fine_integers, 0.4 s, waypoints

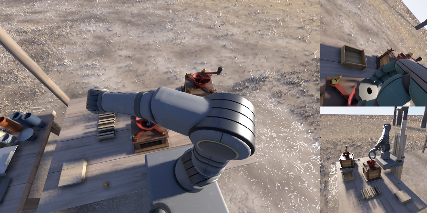R 345 210 1065, 2 1 -100, 74 -68 1, 35, tips 13 15 104, 18 63 105, 3 63 105. Base. Head -11 54. Camera 10 145 1524, 57 -12 -81, -20 -98 0
34532,20985,106502,-28760,-12619,-308,3513,1299,1532,10444,1790,6317,10533,316,6293,10501,0,0,0,-2002,9481

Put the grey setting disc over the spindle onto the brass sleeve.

33156,14672,105562,-29053,-12149,-234,2146,1352,2951,10187,1761,5394,10379,353,5820,10398,83,-53,1,-2001,9451
